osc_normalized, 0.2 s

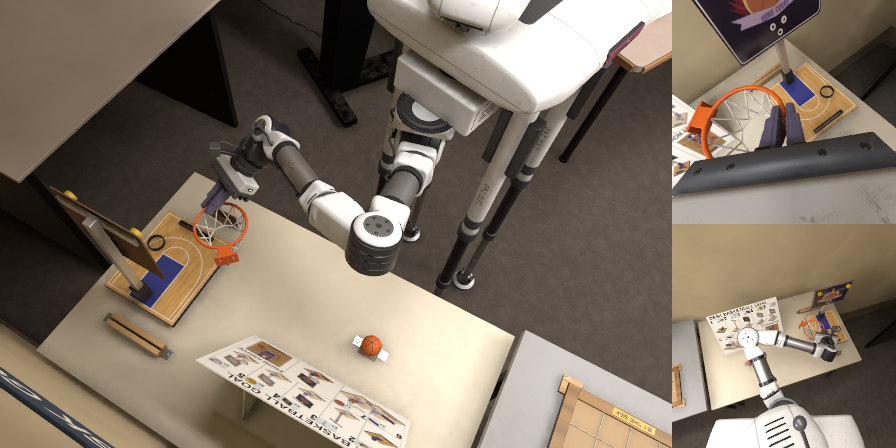R 670 -239 252, 78 -13 -61, -18 -98 -2, 7. Base. Camera 904 382 1220, -37 -35 -86, -72 70 2

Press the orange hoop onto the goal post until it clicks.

[0.004, -0.103, 0.003, 0.007, 0.001, -0.244, 0.99, 0.000, 0.000, 0.000]
